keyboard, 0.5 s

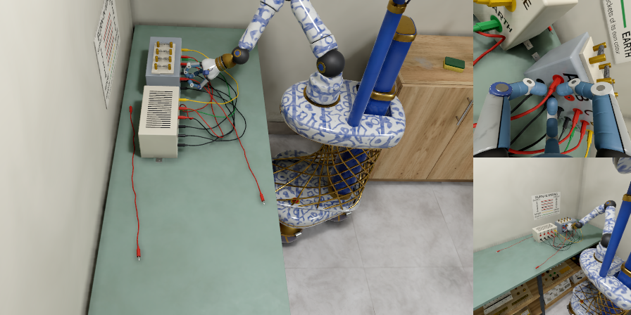R -112 1302 1539, -86 52 -4, -30 -43 85, 18, tips 0 -18 133, 14 8 132, -15 9 132. Base. Camera 1397, 6 76 65, 100 -7 0

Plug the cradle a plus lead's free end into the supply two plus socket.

> d17 r18 w1 l5 z4 thumb 0 1 -1
